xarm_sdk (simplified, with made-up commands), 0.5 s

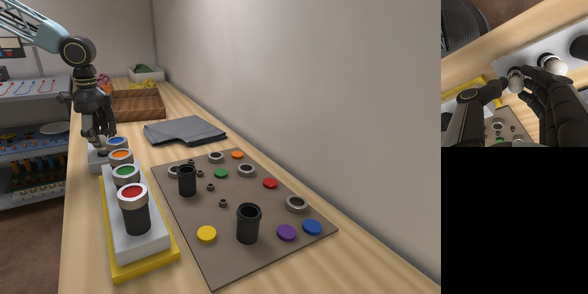R 587 -66 909, 0 0 -100, 100 9 0, 29, tips 0 -24 175, 30 20 177, 0 28 179, -30 19 177. Camera -123 -554 1279, 88 9 -46, 11 -99 2
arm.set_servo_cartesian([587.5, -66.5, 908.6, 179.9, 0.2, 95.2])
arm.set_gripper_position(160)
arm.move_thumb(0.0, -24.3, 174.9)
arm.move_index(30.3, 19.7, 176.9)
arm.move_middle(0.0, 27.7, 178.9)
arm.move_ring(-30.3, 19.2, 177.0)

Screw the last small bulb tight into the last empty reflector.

arm.set_servo_cartesian([586.8, -66.9, 908.6, 179.8, 0.2, 64.0])
arm.set_gripper_position(85)
arm.move_thumb(0.0, -24.0, 175.9)
arm.move_index(30.3, 20.1, 177.0)
arm.move_middle(0.0, 21.2, 176.9)
arm.move_ring(-30.3, 19.6, 177.1)
